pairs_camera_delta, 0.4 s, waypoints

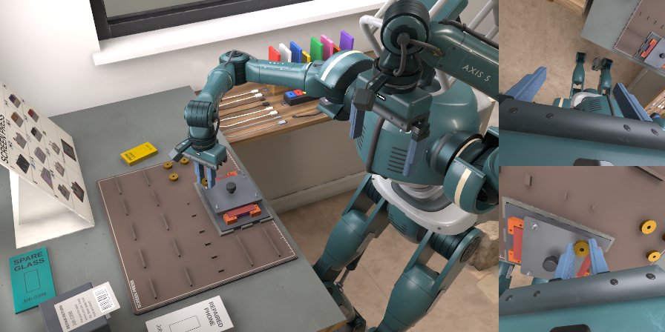R -113 38 1314, 1 77 64, -84 -34 42, 23. L 216 -28 815, 2 77 64, -56 -52 65, 110. Base. Camera 936, -2 -77 -64

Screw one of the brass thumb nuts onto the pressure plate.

R: position x=-1 y=+7 z=+6 rotation rx=+0.0 ry=+0.1 rz=+0.1 grip=-5 | L: position x=+0 y=+0 z=+0 | base forward=+0 left=+0 turn_left=+0.0
